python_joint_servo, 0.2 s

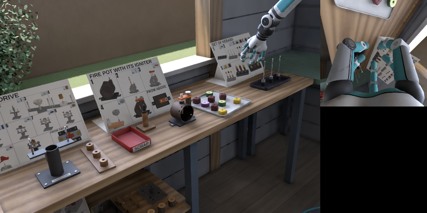R joints 22 22 111 -1 16 30, 632 -228 221, 46 -19 -87, 52 -73 44, 48, tips 0 -32 147, 31 -10 146, 19 26 146, -19 26 146, -30 -10 146. Torso joints 731. Base. Camera 47 1325 665, 57 -72 -40, -80 -59 -7
arm.servo_j([0.378, 0.386, 1.944, -0.025, 0.288, 0.531])
arm.gripper.move(0.048)
arm.move_thumb(0.000, -0.032, 0.147)
arm.move_index(0.031, -0.010, 0.146)
arm.move_middle(0.019, 0.026, 0.146)
arm.move_ring(-0.019, 0.026, 0.146)
arm.move_little(-0.030, -0.010, 0.146)
torso.move(0.731)
base.move(0.000, 0.000, 0.000)

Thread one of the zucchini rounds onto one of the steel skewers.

arm.servo_j([0.299, 0.427, 1.933, 0.003, 0.278, 0.386])
arm.move_thumb(0.000, -0.032, 0.146)
